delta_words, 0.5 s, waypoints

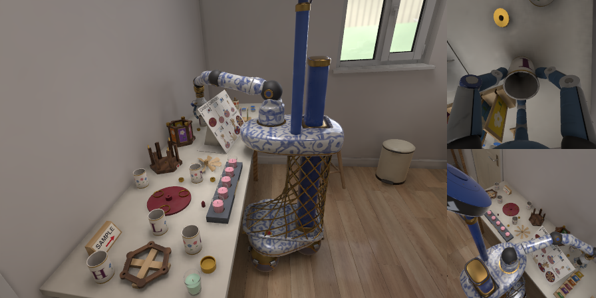R -206 602 1723, -1 100 -3, -43 2 90, 54, tips 0 -35 147, 30 18 147, -30 18 147. Base. Camera 1491, -4 46 89, 100 8 0

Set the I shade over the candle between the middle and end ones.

R up 25 tipaway 1 close 16t500507497i491494497m509494496 B500500500
